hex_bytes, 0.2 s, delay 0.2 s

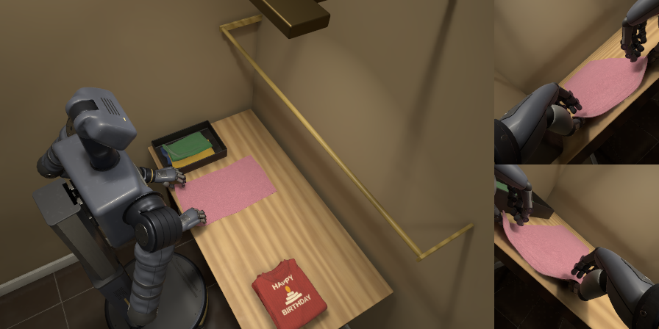R -158 1421 742, 32 90 30, 65 -44 62, 14, tips 15 32 124, 21 61 125, 4 61 125, -13 61 122, -28 63 110. L -249 1420 910, 43 90 10, -87 44 -22, 14, tips 15 -32 124, 21 -62 125, 4 -62 125, -13 -61 121, -28 -63 109. Base. Camera 2248, 3 81 59, 100 -4 0

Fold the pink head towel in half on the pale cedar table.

7FE7EC7DE800800800B088007E18007FF81F7FC7FF82B80080081D8008008288008038107EE800800800B088008208018027E38008007E17FF8007E18058007D7800800800800
